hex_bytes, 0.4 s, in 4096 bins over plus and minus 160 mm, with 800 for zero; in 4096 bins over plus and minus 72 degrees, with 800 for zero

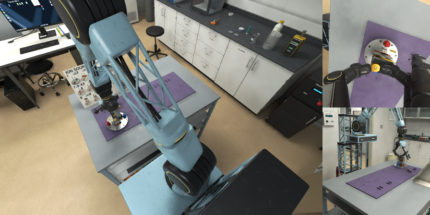R -303 788 537, 0 100 0, -75 0 66, 20, tips 0 -24 157, 30 104 173, 0 19 160, -30 99 175. Base. Camera 914, 0 80 61, 100 0 0

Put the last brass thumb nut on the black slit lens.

7FA7FF804800800800C818007DB8018008B177A8008487FD800901750800800800
